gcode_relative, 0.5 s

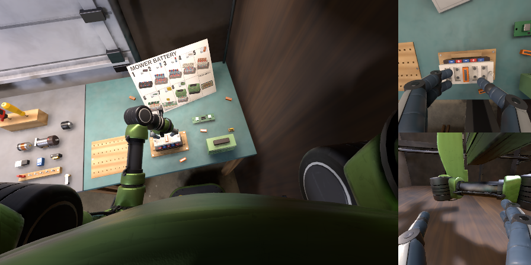R -1 -227 1275, -13 -2 99, -99 3 -13, 126, tips 0 -75 146, 12 74 147, -12 74 147. L 410 116 998, 8 7 -99, -7 -99 -8, 45, tips 0 32 145, 12 -30 147, -12 -30 146. Base. Head -7 68. Camera 86 -7 1794, 37 -4 -93, -12 -99 0

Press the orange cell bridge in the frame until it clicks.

T2 G91 G1 X4.0 Y-7.0 Z2.4 A11.0 B-15.7 C-33.6 S45.5
